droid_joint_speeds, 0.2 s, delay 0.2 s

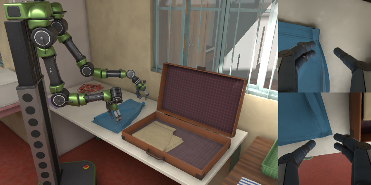R joints 1 -1 97 39 -112 61, 439 -153 890, 10 8 -99, 58 -82 -1, 40, tips 0 -29 146, 12 28 147, -12 28 147. L joints -4 22 65 20 -46 127, 693 179 885, 21 18 -96, 73 -68 3, 40, tips 0 29 145, 12 -28 146, -12 -28 147. Torso joints 748. Base. Camera 423 -1604 1699, 12 91 -39, 99 -14 -2

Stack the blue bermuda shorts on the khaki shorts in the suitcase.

[0.00, -0.01, 0.01, 0.00, -0.01, 0.00, 0.68, 0.000, 0.000, 0.000, 0.000, 0.000, 0.000, 0.000, 0.000, 0.000, 0.00, 0.00, 0.00, 0.00, 0.00, 0.00, 0.68, 0.000, 0.000, 0.000, 0.000, 0.000, 0.000, 0.000, 0.000, 0.000, 0.000, 0.000, 0.000, 0.00]
